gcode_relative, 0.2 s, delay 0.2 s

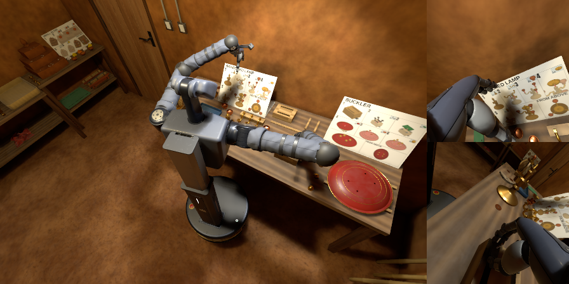R 268 -392 72, 1 6 -100, 26 96 6, 28, tips 15 26 125, 24 69 125, 7 68 125, -10 43 56, -22 42 51. L 608 -54 412, 0 0 -100, -100 0 0, 96, tips 15 12 123, 21 -106 124, 4 -106 125, -13 -107 122, -28 -104 102. Base. Camera -499 -360 1165, 53 29 -80, 33 -94 -12

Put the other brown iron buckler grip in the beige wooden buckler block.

T1 G91 G1 X0.0 Y0.0 Z0.0 A0.0 B0.0 C0.0 S28.3
T1 M100 (thumb) -1.5 -16.6 4.0
T1 M100 (index) 0.6 8.2 1.6
T1 M100 (middle) 0.8 7.1 1.6
